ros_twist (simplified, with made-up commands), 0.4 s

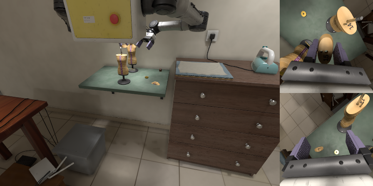R 392 -61 1112, -63 38 -68, 52 86 0, 94. L 445 113 1112, -28 -26 -92, -68 73 -1, 41. Base. Camera -642 -305 1340, 83 23 -51, 25 -97 -3

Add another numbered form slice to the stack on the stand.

right_twist: {linear: {x: 0.000, y: 0.000, z: 0.000}, angular: {x: 0.00, y: 0.00, z: 0.00}}
right_gripper: {position: 0.094}
left_twist: {linear: {x: -0.080, y: -0.018, z: 0.081}, angular: {x: -0.05, y: 0.03, z: 0.71}}
left_gripper: {position: 0.040}
cmd_vel: {linear: {x: 0.000, y: 0.000}, angular: {z: 0.000}}
